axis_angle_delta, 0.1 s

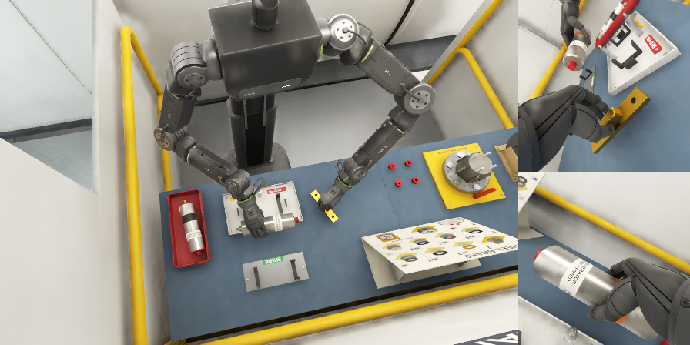R 463 -99 124, 25 30 -92, 97 -6 25, 44, tips 13 11 104, 17 69 105, 3 67 105, -11 66 102, -23 79 90. L 432 156 60, 23 -1 -97, -34 93 -9, 11, tips 12 -27 104, 20 -51 105, 5 -51 105, -8 -36 46, -19 -36 42. Base. Camera 665 -182 1197, -35 10 -93, 26 97 1

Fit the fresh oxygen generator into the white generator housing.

right position: -6.2 0.6 0.0; rotation: 0.24 0.97 0.00 1.6; gripper: 3.0; thumb: 0.0 2.7 -0.6; index: 0.1 -1.6 -0.2; middle: 0.1 -0.8 -0.2; ring: 0.0 -0.2 0.0; little: 0.0 -0.1 0.1
left position: 0.0 0.0 0.0; rotation: 0.16 -0.99 0.06 0.1; gripper: 0.0; thumb: 0.2 -1.4 -0.4; index: -0.2 0.9 -0.3; middle: 0.0 0.5 -0.2; ring: 0.0 0.0 0.0; little: 0.0 0.0 0.0
base: 0.0 0.0 0.0
